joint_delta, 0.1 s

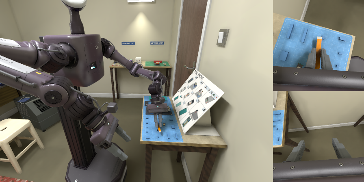R joints 29 114 -54 133 -20 -12 -75, 435 -376 166, 64 9 -76, 14 -99 0, 68. L joints 51 14 -60 77 -66 -29 -123, 529 -78 41, 17 -46 -87, -93 -35 0, 11. Torso joints 732. Base. Camera 559 -687 535, -23 88 -42, 97 24 -2

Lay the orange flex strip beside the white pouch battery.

R500500500499500500500500 L474537515570504448591498 B500500500
